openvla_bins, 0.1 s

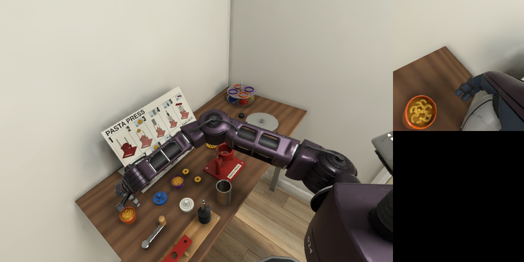R -236 241 719, 9 75 65, -83 -30 46, 68, tips 13 -1 105, 20 79 105, 5 80 105, -9 33 56, -18 33 50. Base. Camera 739, -8 -75 -65

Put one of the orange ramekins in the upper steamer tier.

122 137 128 128 127 127 214 128 128 128 128 128 128 128 128 128 128 128 128 128 128 128 128 128 128
